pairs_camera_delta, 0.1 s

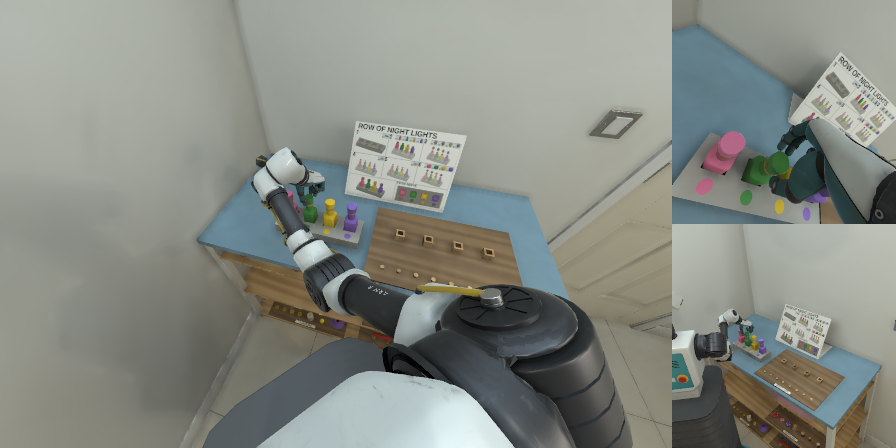R -94 -93 781, 0 66 75, 44 -68 60, 39, tips 15 20 124, 24 74 125, 6 73 125, -10 40 64, -22 40 58. Base. Head -32 49. Camera 680, 0 -65 -76

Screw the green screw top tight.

position x=+1 y=-1 z=-1 rotation rx=+0.5 ry=-20.0 rz=-23.0 thumb thumb_x=+0 thumb_y=+0 thumb_z=+0 middle middle_x=+0 middle_y=+0 middle_z=+0 ring ring_x=+0 ring_y=-1 ring_z=+1 little little_x=+0 little_y=+0 little_z=+0 | base forward=+0 left=+0 turn_left=+0.0
